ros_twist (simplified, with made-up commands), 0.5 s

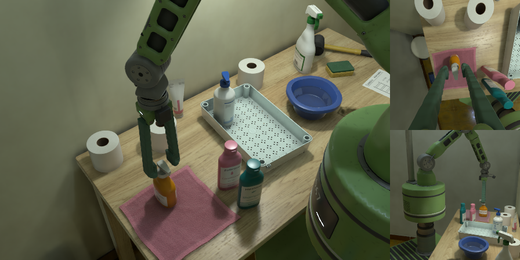R 570 -170 171, 0 0 -100, -80 -60 0, 46. Camera 469 472 942, 1 -70 -71, -100 1 -2

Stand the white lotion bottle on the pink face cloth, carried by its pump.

twist: {linear: {x: -0.044, y: -0.077, z: 0.143}, angular: {x: 0.00, y: 0.00, z: -0.08}}
gripper: {position: 0.060}
